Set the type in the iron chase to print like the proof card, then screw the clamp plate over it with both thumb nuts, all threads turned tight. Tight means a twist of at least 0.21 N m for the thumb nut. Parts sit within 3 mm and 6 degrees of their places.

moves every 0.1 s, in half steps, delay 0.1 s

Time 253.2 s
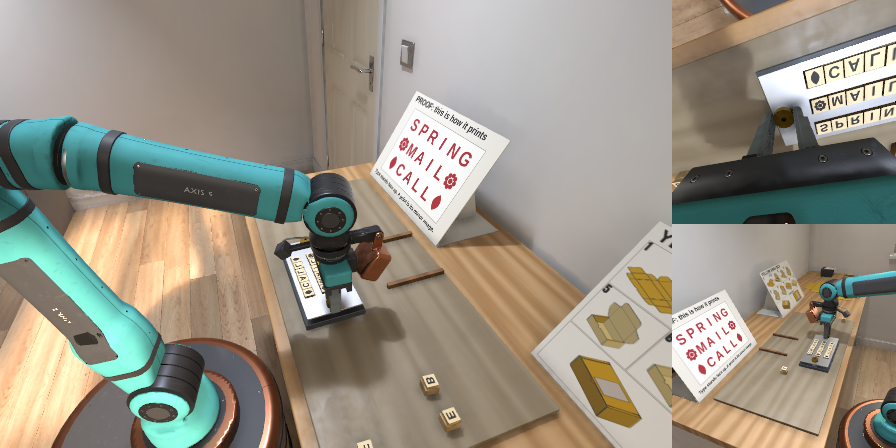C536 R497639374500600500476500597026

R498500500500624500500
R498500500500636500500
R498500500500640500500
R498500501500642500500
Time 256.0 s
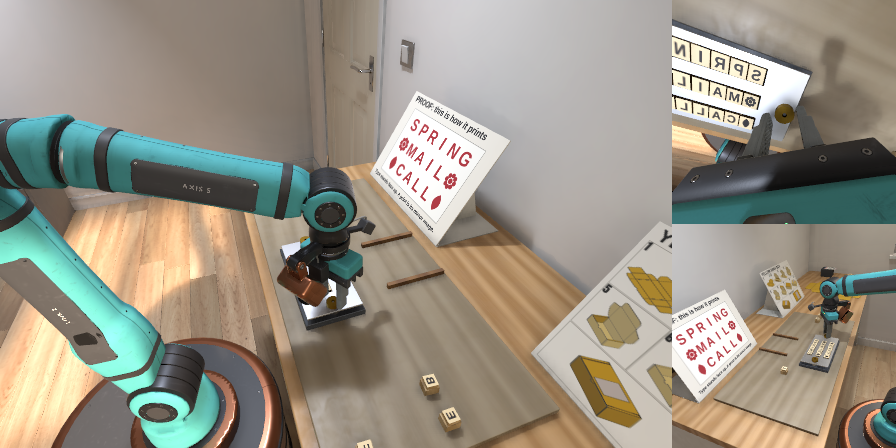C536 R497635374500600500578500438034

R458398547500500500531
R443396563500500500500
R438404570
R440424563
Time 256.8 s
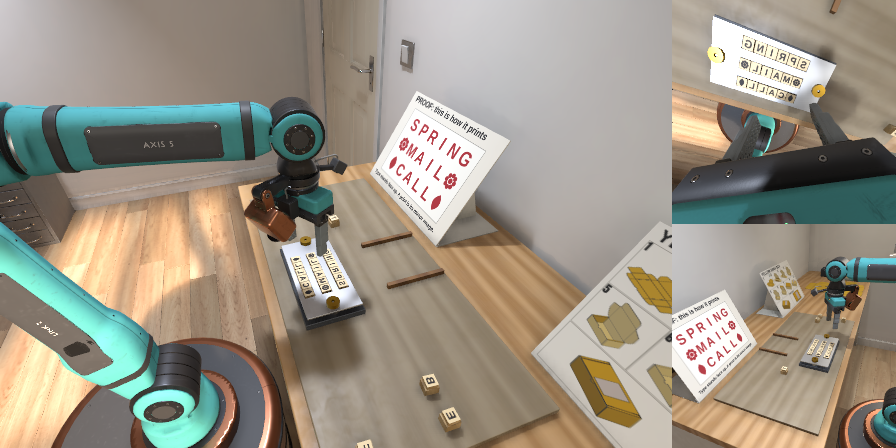C536 R484612388501600499578499438069

hold
hold
hold
hold
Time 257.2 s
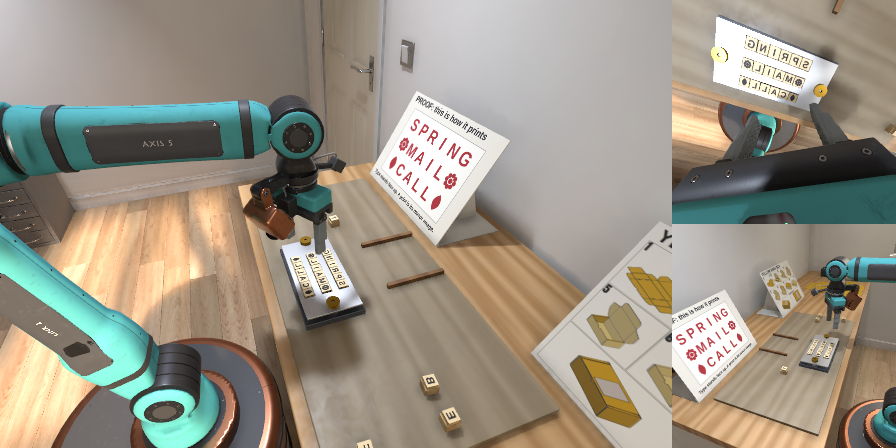C536 R484612389500600500578500438069

hold
hold
hold
hold
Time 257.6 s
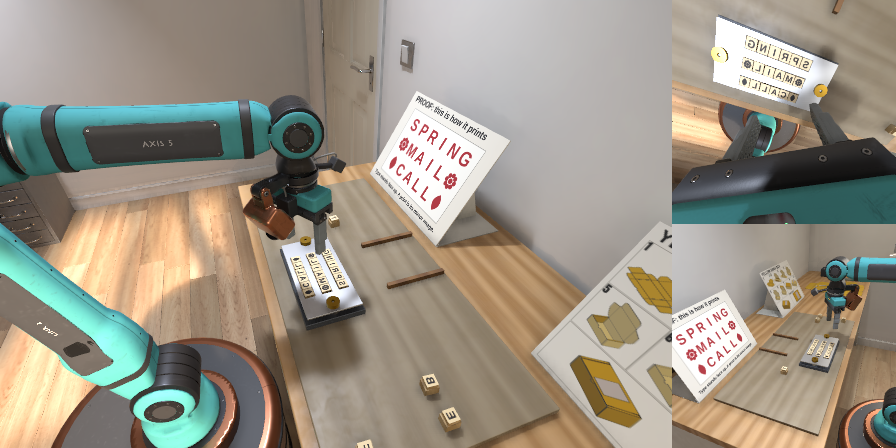C536 R484612389500600500578500438069

done
